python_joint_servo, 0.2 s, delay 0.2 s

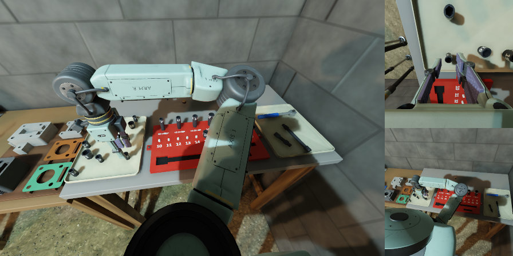R joints 37 108 -72 124 -65 94 2, 544 184 64, 0 0 -100, 100 -2 0, 33. Torso joints 580. Base. Camera 235 -13 459, 68 -11 -73, -16 -99 0
arm.servo_j([0.638, 1.890, -1.261, 2.162, -1.135, 1.638, 0.043])
arm.gripper.move(0.033)
torso.move(0.580)
base.move(0.000, 0.000, 0.000)

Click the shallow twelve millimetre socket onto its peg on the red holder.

arm.servo_j([0.639, 1.879, -1.282, 2.178, -1.156, 1.620, 0.047])
